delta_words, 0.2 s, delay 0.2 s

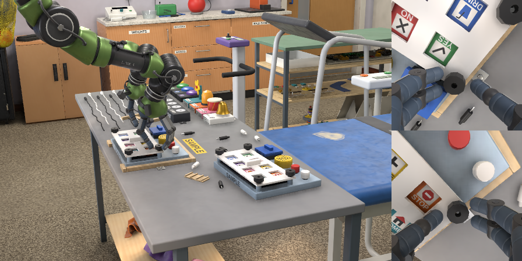R -132 521 1524, 9 100 -2, 95 -9 -29, 31, tips 0 -25 145, 12 23 147, -12 24 147. L -206 521 1749, 7 100 -6, -73 9 68, 31, tips 0 25 146, 12 -24 147, -12 -24 146. Base. Camera 1387, -1 30 95, 100 3 0

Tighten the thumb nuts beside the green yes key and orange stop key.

R right 1 near 2 ccw 57 close 1t500500500i500500500m500500500 L near 1 ccw 56 open 1t500500500i500500500m500499500
